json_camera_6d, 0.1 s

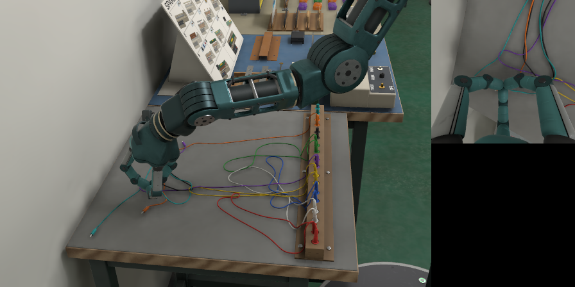R -138 93 1070, -18 80 58, 95 28 -10, 3, tips 0 -8 136, 9 5 136, -9 5 137. Base. Camera 677, -6 -84 -54
{"arm": {"position": [-0.138, 0.093, 1.070], "rotation": [0.239, -0.536, 0.809, 0.955, 0.281, -0.097], "gripper": 0.003, "thumb": [0.000, -0.008, 0.136], "index": [0.009, 0.005, 0.136], "middle": [-0.009, 0.005, 0.137]}, "base": [0.000, 0.000, 0.000]}

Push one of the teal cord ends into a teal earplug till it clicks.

{"arm": {"position": [-0.138, 0.092, 1.069], "rotation": [0.239, -0.536, 0.809, 0.955, 0.281, -0.096], "gripper": 0.000, "thumb": [0.000, -0.003, 0.133], "index": [0.002, 0.001, 0.131], "middle": [-0.002, 0.001, 0.131]}, "base": [0.000, 0.000, 0.000]}
